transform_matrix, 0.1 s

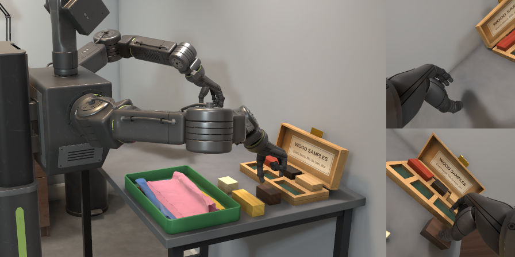R 522 -280 864, 10 -1 -100, 99 -2 10, 31, tips 12 9 105, 13 70 105, 5 37 62, -8 34 56, -18 33 50. L 562 121 953, 0 0 -100, -100 5 0, 47, tips 13 -10 104, 18 -69 105, 3 -69 105, -11 -69 102, -24 -71 92. Base. Camera -332 -1399 1412, 46 84 -29, 88 -47 2
right matrix: 0.017 0.995 0.100 0.522 1.000 -0.017 -0.005 -0.280 -0.004 0.100 -0.995 0.864; gripper: 0.031; thumb: 0.012 0.009 0.105; index: 0.013 0.070 0.105; middle: 0.005 0.037 0.062; ring: -0.008 0.034 0.056; little: -0.018 0.033 0.050
left matrix: -0.046 -0.999 -0.001 0.562 -0.999 0.046 -0.003 0.121 0.003 0.001 -1.000 0.953; gripper: 0.047; thumb: 0.013 -0.010 0.104; index: 0.018 -0.069 0.105; middle: 0.003 -0.069 0.105; ring: -0.011 -0.069 0.102; little: -0.024 -0.071 0.092
base: 0.000 0.000 0.000

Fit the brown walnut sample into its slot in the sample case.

right matrix: 0.021 0.994 0.107 0.507 1.000 -0.021 -0.005 -0.288 -0.003 0.107 -0.994 0.842; middle: 0.005 0.036 0.062; ring: -0.008 0.034 0.055; little: -0.017 0.033 0.049
left matrix: -0.046 -0.999 -0.001 0.562 -0.999 0.046 -0.001 0.121 0.001 0.001 -1.000 0.953; thumb: 0.013 -0.009 0.105; ring: -0.011 -0.070 0.102; little: -0.023 -0.071 0.092
